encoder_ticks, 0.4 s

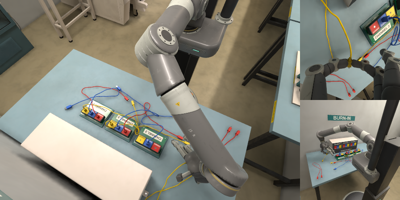R joints 5 77 62 73 146 -101 45, 607 249 105, -18 -21 -96, -67 -69 27, 7, tips 0 -17 157, 30 96 176, 0 13 159, -30 95 176. Torso joints 902. Base. Camera 778 136 839, -44 -20 -87, -43 90 1
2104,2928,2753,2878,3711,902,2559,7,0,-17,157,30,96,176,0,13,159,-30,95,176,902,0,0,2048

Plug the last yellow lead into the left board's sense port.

2122,2842,2685,3001,3734,834,2687,0,0,-7,151,30,96,176,0,-4,150,-30,95,176,902,0,0,2048
